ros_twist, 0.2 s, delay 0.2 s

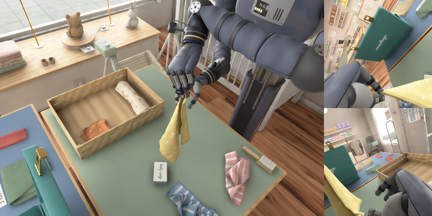R 407 -62 1003, 75 45 -49, 59 -79 17, 17, tips 15 24 124, 15 69 126, 6 43 74, -10 40 66, -21 39 60. L 506 17 1167, 3 41 -91, -99 -8 -7, 0, tips 13 -41 125, 16 -52 126, 6 -45 63, -10 -43 56, -22 -41 51. Base. Camera 872 329 1604, -46 -51 -72, -76 65 3

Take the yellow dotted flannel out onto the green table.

right_twist: {linear: {x: -0.001, y: 0.021, z: -0.011}, angular: {x: 0.17, y: -0.06, z: -0.29}}
right_gripper: {position: 0.017}
right_thumb: {thumb_x: 0.000, thumb_y: 0.000, thumb_z: 0.000}
right_index: {index_x: 0.000, index_y: 0.000, index_z: 0.000}
right_middle: {middle_x: 0.000, middle_y: 0.000, middle_z: 0.000}
right_ring: {ring_x: 0.000, ring_y: 0.000, ring_z: 0.000}
right_little: {little_x: 0.000, little_y: 0.000, little_z: 0.000}
left_twist: {linear: {x: 0.006, y: -0.002, z: 0.002}, angular: {x: 0.00, y: 0.00, z: 0.33}}
left_gripper: {position: 0.000}
left_thumb: {thumb_x: 0.000, thumb_y: 0.000, thumb_z: 0.000}
left_index: {index_x: 0.000, index_y: 0.000, index_z: 0.000}
left_middle: {middle_x: 0.000, middle_y: 0.000, middle_z: 0.000}
left_ring: {ring_x: 0.000, ring_y: 0.000, ring_z: 0.000}
left_little: {little_x: 0.000, little_y: 0.000, little_z: 0.000}
cmd_vel: {linear: {x: 0.000, y: 0.000}, angular: {z: 0.00}}
